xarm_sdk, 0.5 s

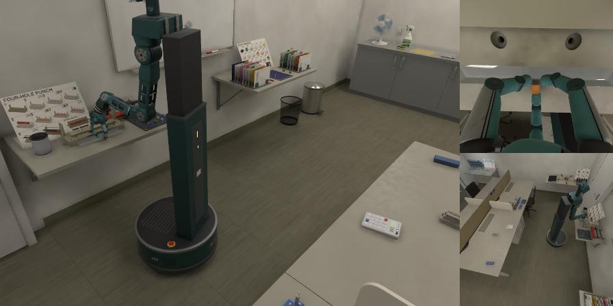R 445 45 18, -5 4 -100, -76 -65 1, 27, tips 0 -18 150, 15 9 150, -25 15 153. Base. Camera -908 1329 950, 32 -79 -52, -92 -39 2
arm.set_servo_cartesian([444.9, 45.3, 18.0, 179.1, 3.5, -49.7])
arm.set_gripper_position(153)
arm.move_thumb(0.0, -18.1, 149.9)
arm.move_index(15.1, 8.7, 149.9)
arm.move_middle(-25.5, 14.7, 153.0)
base.move(0.0, 0.0, 0.0)

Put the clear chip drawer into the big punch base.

arm.set_servo_cartesian([453.5, 41.6, 18.4, 179.2, 3.4, -49.7])
arm.set_gripper_position(70)
arm.move_thumb(0.0, -11.7, 147.2)
arm.move_index(5.1, 3.2, 144.4)
arm.move_middle(-6.5, 3.2, 144.5)
